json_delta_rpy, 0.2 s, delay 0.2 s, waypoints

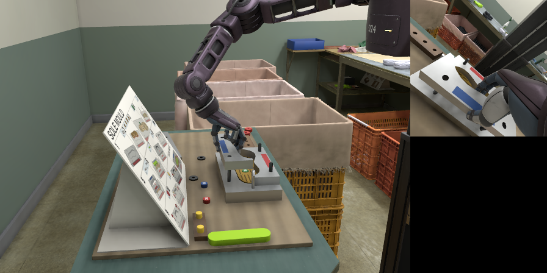R 428 -159 109, 0 -3 -100, -100 4 0, 33, tips 11 17 104, 19 61 105, 4 64 105, -9 36 47, -18 35 43. Base. Camera 607 784 483, -12 -93 -34, -99 13 -2

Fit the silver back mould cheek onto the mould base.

{"arm": {"position": {"x": 0.0, "y": 0.0, "z": -8.0}, "rotation": {"roll": 0.3, "pitch": 0.0, "yaw": 0.0}, "grip": 0.23, "thumb": {"thumb_x": 4.7, "thumb_y": 38.0, "thumb_z": -15.9}, "index": {"index_x": -1.4, "index_y": -20.5, "index_z": -6.5}, "middle": {"middle_x": -0.1, "middle_y": -19.3, "middle_z": -7.4}, "ring": {"ring_x": -0.3, "ring_y": -0.6, "ring_z": 0.6}, "little": {"little_x": 0.7, "little_y": -1.7, "little_z": 1.0}}}
